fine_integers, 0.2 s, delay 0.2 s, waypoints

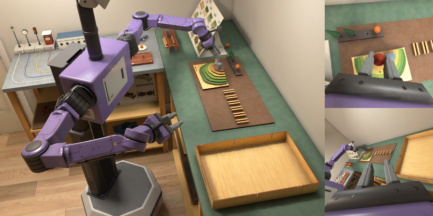R 504 -215 1215, 32 90 -30, 81 -42 -40, 30. L 455 584 994, 53 11 -84, 19 -98 0, 28. Base. Camera 832 -1015 2053, -32 67 -67, 92 38 -6
50432,-21464,121487,-18521,-7800,-9874,2957,45548,58372,99411,-29453,-2877,-8675,2822,0,0,0

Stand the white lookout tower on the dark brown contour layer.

50469,-21429,121512,-18582,-7811,-9852,2957,45533,58372,98947,-29491,-2801,-8770,1842,-3,0,0
